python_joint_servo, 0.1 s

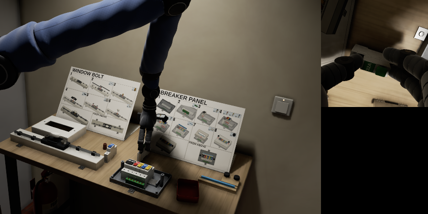R joints 11 119 -56 121 -39 5 -58, 334 -751 67, 1 0 -100, -96 28 -1, 33, tips 0 -29 176, 15 22 176, -15 32 178. Torso joints 757. Base. Camera -966 -582 829, 90 -15 -40, -12 -99 9
arm.servo_j([0.192, 2.082, -0.974, 2.107, -0.687, 0.093, -1.005])
arm.gripper.move(0.033)
arm.move_thumb(0.000, -0.029, 0.176)
arm.move_index(0.015, 0.022, 0.176)
arm.move_middle(-0.015, 0.032, 0.178)
torso.move(0.757)
base.move(0.000, 0.000, 0.000)

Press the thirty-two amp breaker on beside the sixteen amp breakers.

arm.servo_j([0.202, 2.106, -0.981, 2.115, -0.683, 0.107, -1.006])
arm.gripper.move(0.021)
arm.move_thumb(0.000, -0.025, 0.176)
arm.move_index(0.015, 0.025, 0.177)
arm.move_middle(-0.015, 0.024, 0.177)
